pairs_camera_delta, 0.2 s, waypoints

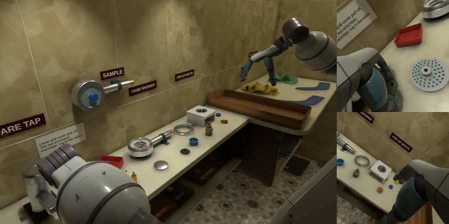R 424 -151 1056, 2 92 39, -80 -22 55, 119, tips 21 -14 152, 30 130 154, 6 130 155. L -281 290 721, 3 92 39, 46 33 -82, 10, tips 24 -36 133, 26 -77 135, 8 -55 80. Camera 1348, -2 -92 -39

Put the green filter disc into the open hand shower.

R: position x=+0 y=+0 z=+0 | L: position x=+0 y=-4 z=-2 grip=-10 thumb thumb_x=+0 thumb_y=-5 thumb_z=-2 index index_x=+0 index_y=+6 index_z=-2 middle middle_x=+0 middle_y=+0 middle_z=-1
